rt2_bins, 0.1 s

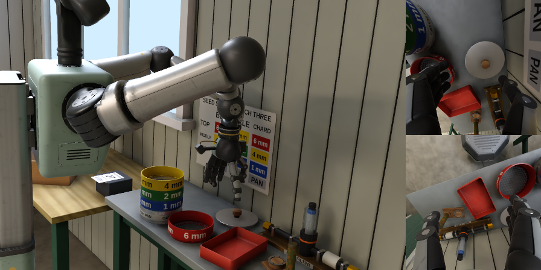R 457 -166 240, 0 0 -100, 0 100 0, 126, tips 0 -75 145, 23 74 147, 0 74 147, -23 74 147. L 601 76 156, -1 1 -100, 99 -13 -1, 95, tips 0 59 145, 23 -53 147, 0 -54 147, -23 -53 147. Base. Camera -155 -1244 720, 43 87 -26, 90 -43 6

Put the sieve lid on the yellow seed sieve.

0 128 128 128 128 128 128 0 128 128 128 128 128 128 128 128 128 128 128 128 136 124 114 128 128 133 62 128 129 128 128 127 128 128 128 128 128 127 128 128 128 128
